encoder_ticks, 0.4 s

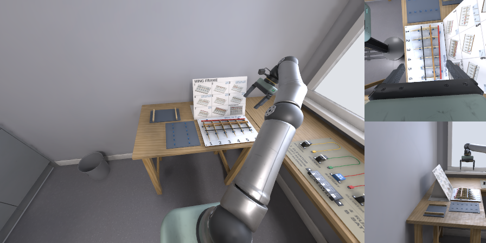R joints 47 54 24 34 5 109 61, 562 -337 1096, 0 47 -88, 100 -1 0, 110. Torso joints 484. Base. Camera 14 140 1500, 72 -9 -69, -12 -99 0
2587,2664,2325,2429,2104,3291,2746,110,484,0,0,2048

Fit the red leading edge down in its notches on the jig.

done
